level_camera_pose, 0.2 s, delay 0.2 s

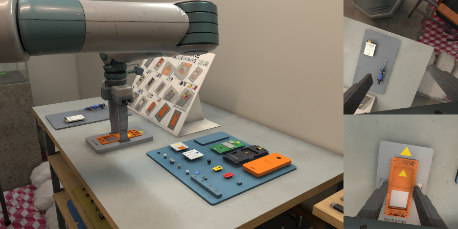R -166 377 888, 0 100 0, 55 0 -83, 56. L -455 143 1176, 0 100 0, -87 0 50, 128. Base. Camera 402, 0 33 94, 100 0 0
R458594472500600500555500417056 L386536544500600500413500550128 B500500500

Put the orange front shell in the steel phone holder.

R459594472500600500555500416050
